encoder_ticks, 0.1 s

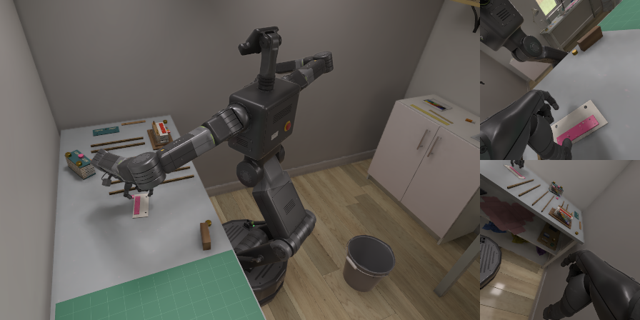R joints 39 102 -56 118 118 -41 -47, 323 -381 967, 0 0 -100, 64 77 0, 59, tips 15 -4 124, 15 97 125, 6 43 74, -10 40 66, -22 39 59. L joints 44 80 -64 86 114 -94 -130, 271 461 867, -2 -3 -100, 65 76 -4, 40, tips 15 -9 116, 15 -85 118, 6 -43 74, -10 -40 66, -21 -39 60. Torso joints 337. Base. Camera -594 1000 1811, 45 -66 -61, -80 -60 6
2490,3203,1409,3391,3391,1584,1513,59,15,-4,124,15,97,125,6,43,74,-10,40,66,-22,39,59,2544,2953,1325,3023,3350,981,566,40,15,-9,116,15,-85,118,6,-43,74,-10,-40,66,-21,-39,60,337,0,0,2048

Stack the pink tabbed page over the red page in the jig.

2490,3203,1409,3391,3390,1584,1513,59,15,-4,124,15,97,125,6,43,74,-10,40,65,-21,39,59,2519,2966,1316,3011,3353,1001,530,41,15,-8,117,15,-85,118,6,-43,74,-10,-40,66,-21,-39,60,337,0,0,2048
